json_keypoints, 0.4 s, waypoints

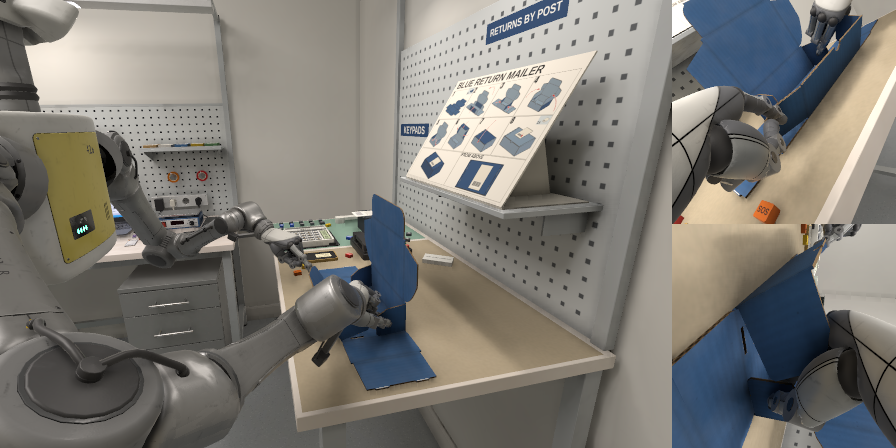R 676 -136 38, 80 15 -59, -14 99 6, 0, tips 17 43 133, 18 55 136, 7 49 67, -11 47 60. L 525 176 23, 29 -24 -93, -72 59 -38, 0, tips 27 -86 102, 31 -117 132, 5 -43 70, -11 -41 63. Base. Camera 453 -728 425, 20 94 -28, 98 -21 -2
{"right": {"points": [580.0, -154.3, 108.4, 677.0, -145.6, 37.6, 674.1, -125.8, 38.9], "thumb": [17.3, 42.6, 133.1], "index": [18.0, 55.0, 135.5], "middle": [6.6, 49.0, 67.4], "ring": [-10.7, 46.9, 60.3]}, "left": {"points": [490.5, 205.2, 134.1, 518.3, 182.2, 19.2, 532.6, 170.4, 26.8], "thumb": [27.2, -85.5, 101.9], "index": [31.4, -117.3, 131.5], "middle": [5.3, -43.2, 70.5], "ring": [-11.0, -40.5, 63.1]}, "base": [0.0, 0.0, 0.000]}

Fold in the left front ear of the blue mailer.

{"right": {"points": [581.4, -154.1, 98.7, 677.2, -146.4, 26.1, 674.5, -126.6, 27.4], "thumb": [20.5, 70.4, 120.0], "index": [24.0, 25.0, 119.3], "middle": [6.6, 47.6, 68.5], "ring": [-10.7, 46.2, 60.7]}, "left": {"points": [525.7, 164.0, 161.8, 544.3, 146.8, 44.0, 558.7, 134.2, 49.9], "thumb": [26.7, -85.2, 102.4], "index": [31.6, -118.9, 130.9], "middle": [5.5, -43.0, 69.2], "ring": [-10.9, -40.5, 63.8]}, "base": [0.0, -0.1, -0.001]}
